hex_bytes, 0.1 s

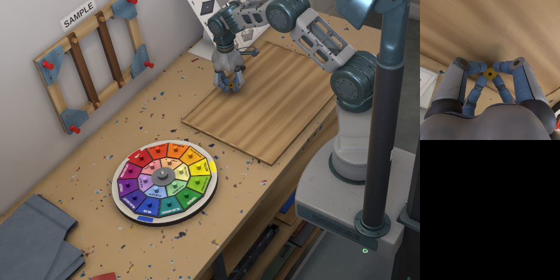R -105 1352 1556, 0 100 0, -76 0 -66, 24, tips 0 -22 157, 22 0 157, 0 21 157, -21 0 156. Base. Camera 1388, -9 72 69, 99 13 0

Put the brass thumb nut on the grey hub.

83D9857FE8067FB627F16800800800800800800800800800800800800800800800
